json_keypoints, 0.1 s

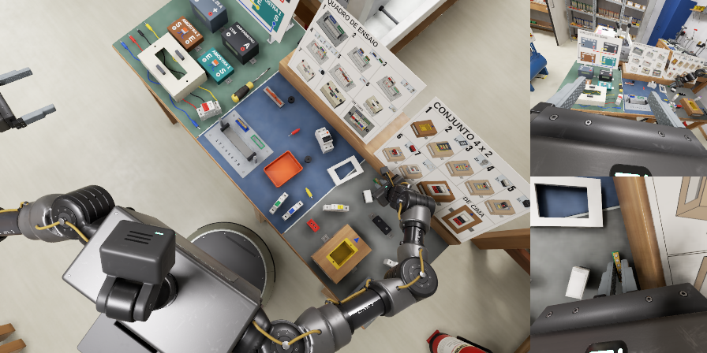R 656 -343 891, 31 25 -92, 93 -30 23, 11. L 236 551 1363, 90 -33 -29, -34 -94 0, 110. Base. Camera 218 -131 2184, 17 12 -98, 55 -83 0
{"right": {"points": [619.7, -373.1, 1000.8, 642.0, -337.9, 887.2, 670.8, -347.1, 894.3]}, "left": {"points": [128.0, 591.0, 1398.1, 213.5, 490.4, 1363.2, 258.2, 612.4, 1363.2]}, "base": [0.0, 0.0, 0.000]}

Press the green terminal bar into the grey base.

{"right": {"points": [619.6, -369.5, 1047.6, 647.2, -335.9, 935.3, 665.7, -341.8, 939.9]}, "left": {"points": [127.9, 591.0, 1398.2, 213.3, 490.4, 1363.3, 258.1, 612.5, 1363.3]}}
